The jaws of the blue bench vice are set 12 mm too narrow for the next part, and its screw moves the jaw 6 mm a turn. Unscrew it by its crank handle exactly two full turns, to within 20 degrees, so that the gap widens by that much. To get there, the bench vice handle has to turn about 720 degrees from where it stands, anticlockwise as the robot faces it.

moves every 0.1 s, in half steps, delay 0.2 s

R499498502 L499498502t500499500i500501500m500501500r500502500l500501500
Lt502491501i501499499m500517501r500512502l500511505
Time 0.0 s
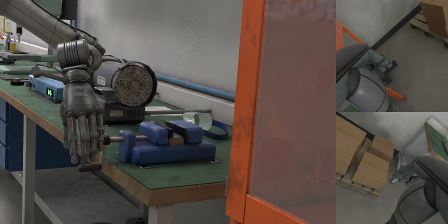C510 R225564444500600500535500406114t518487647i525624648m505625649r485625645l467623622e177540538 L445580582500600500465500594114t518513647i525376648m505376649r485375645l467377622e432530692

Lt504478503i501515504m499517501r499517503l496515507
Lt505469503i503517504m498513502r496517502l496515506
Lt504470500i504517503m499517498r496517501l497515505
Lt503478498i503517502m501516498r498517500l498516503
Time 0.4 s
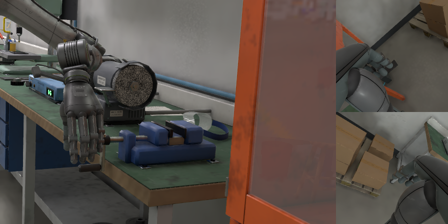C510 R225564444500600500535500406114t518487647i525624648m505625649r485625645l467623622e177540538 L445580582500600500465500594083t521491650i527388652m504392650r483392647l463392629e432530692

Li500517500m501516497r501517499l499516503
Li499517500m501516496r502516498l500516501
Li498517498m501515495r502516497l502515500
Li498517497m501515494r502515496l504514499
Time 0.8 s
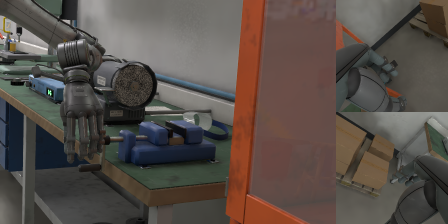C510 R225564444500600500535500406114t518487647i525624648m505625649r485625645l467623622e177540538 L445580582500600500465500594040t524470648i529411653m504413647r482414646l461413633e432530692

Li498516496m501514493r502515495l506513498
Li498516495m500514493r502515494l506513497
Li498516494m500513492r502514493l506513496
Li498515493m500512491r502513492l505512496
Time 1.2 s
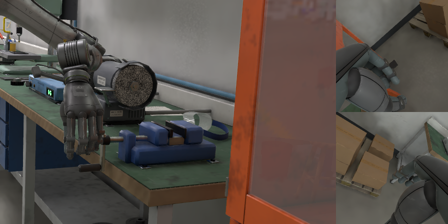C510 R225564444500600500535500406114t518487647i525624648m505625649r485625645l467623622e177540538 L445580582500600500465500594016t525469648i526435647m505435637r485436639l469433630e432530692

Li499513493m501512490r502513492l505512495
Li499509494m501511490r502512491l504510495
Li499506495m501510490r501511490l503507495
L497496503i499504495m500509489r501511490l502505496
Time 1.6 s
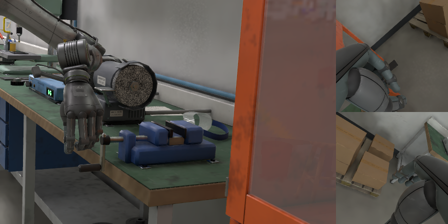C510 R225564444500600500535500406114t518487647i525624648m505625649r485625645l467623622e177540538 L445580582500600500465500594002t525469648i524450639m506449626r488451630l474447625e432530692

Li500504496m500508489r501509490l502503496
Li500504495m500506490r501506492l502503496
Li499503495m500503492r501503494l502502496
Li500502496m500501494r500501495l503502496
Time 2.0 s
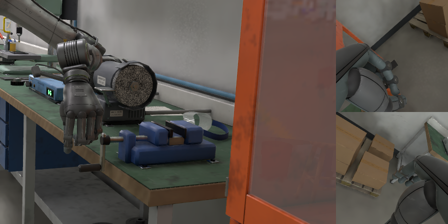C510 R225564444500600500535500406114t518487647i525624648m505625649r485625645l467623622e177540538 L445580582500600500465500594000t525469648i524456632m506460610r489463616l475454618e433530693

Li500502496r500501495l503502496
Li500503495r500501495l503502496
L499500502501500498500i500503495r500500495l503502496
L504508501500504492500i500502495r500500495l503502496
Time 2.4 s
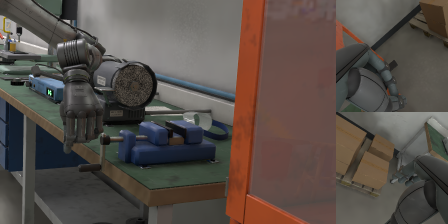C510 R225564444500600500535500406114t518487647i525624648m505625649r485625645l467623622e177540538 L445580582500600500465500594000t525470648i523460626m506461606r489464610l476456614e433530693

L509520498503506484500i500502495r500500495l503502495
L514532496506510473500i500501495r500499495l502502495
L519542493507512462500t500498500i500501496r500499496l502502495
L522546490509514457500i500501495l503502495
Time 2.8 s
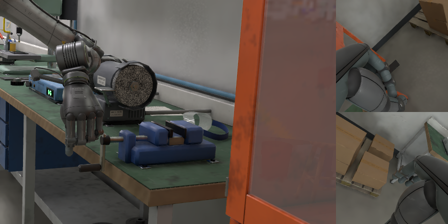C510 R225564444500600500535500406114t518487647i525624648m505625649r485625645l467623622e177540538 L446583582507600501468501595000t525470648i523462620m506461606r489464603l477458609e430534692

L522546488509514455500t500499500i500501495l503501495
L523542486512512453500i500501495l503501495
L521538485512510451500t500501500i500501495l502501495
L521532485512510451500i500501495l502501495
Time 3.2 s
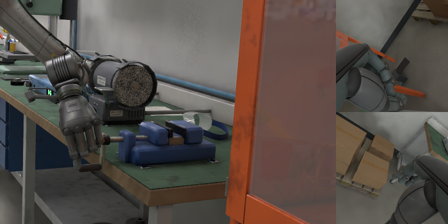C510 R225564444500600500535500406114t518487647i525624648m505625649r485625645l467623622e177540538 L451591580531595505476503597000t524469648i523463614m506461606r490464600l477460604e420548687

L519528487514508452500i500501495l502501495
L518524489514506452500i500500496l503500495
L514520489516506453500l503500495
L511516491516506453500l503500495
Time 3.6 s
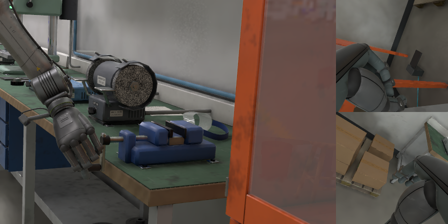C510 R225564444500600500535500406114t518487647i525624648m505625649r485625645l467623622e177540538 L456595578555583510481501598000t524470648i523463608m506461606r490464600l476461599e408560681

L511512491518504453500l503500496
L508508494520504454500
L506502493520504454500
L503500497522504454500
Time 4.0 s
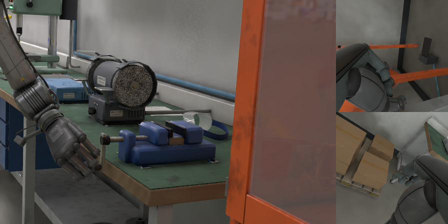C510 R225564444500600500535500406114t518487647i525624648m505625649r485625645l467623622e177540538 L459597576577562516484495599000t524469648i523463607m506461606r490464601l477461594e395569675

L499498498524504455500
L496498499526504455500
L494496500525504457500
L491494502525504457500
